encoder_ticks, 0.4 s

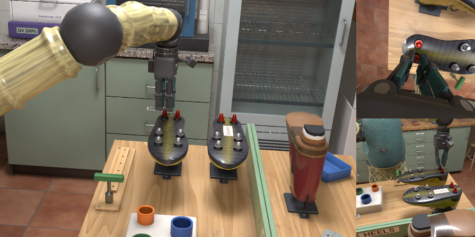R joints 123 -6 73 82 -54 -77 86, 629 325 199, 1 1 -100, -12 -99 -1, 17. Torso joints 475. Camera 685 -1072 763, -1 92 -40, 100 3 5
3446,1985,2883,2985,1430,1173,3027,17,475

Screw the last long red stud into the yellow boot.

3379,2001,2960,2987,1342,1109,2490,17,475
